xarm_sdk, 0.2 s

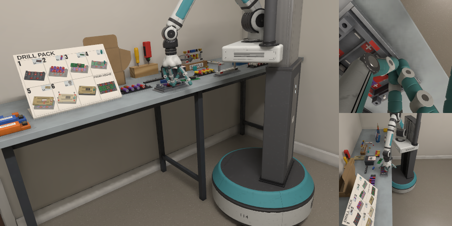R 383 343 860, 0 0 -100, 35 94 0, 0, tips 0 -6 145, 101 -33 139, 6 4 150, -5 6 147, -101 -33 139. Base. Camera -370 1470 1183, 54 -77 -34, -83 -55 -8
arm.set_servo_cartesian([383.3, 342.8, 859.9, -179.9, -0.1, 159.2])
arm.set_gripper_position(0)
arm.move_thumb(0.0, -6.5, 144.8)
arm.move_index(100.9, -32.7, 138.7)
arm.move_middle(6.1, 3.5, 150.1)
arm.move_ring(-5.4, 5.9, 147.0)
arm.move_little(-100.7, -32.8, 138.6)
base.move(0.0, 0.0, 0.0)

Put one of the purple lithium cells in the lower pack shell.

arm.set_servo_cartesian([385.8, 346.7, 862.0, -179.8, -0.1, 159.2])
arm.move_thumb(0.0, -5.3, 144.2)
arm.move_index(101.9, -32.7, 138.7)
arm.move_middle(0.3, 2.4, 148.2)
arm.move_ring(-2.9, 3.9, 145.4)
arm.move_little(-101.2, -32.8, 138.0)
base.move(0.1, 0.0, 0.0)
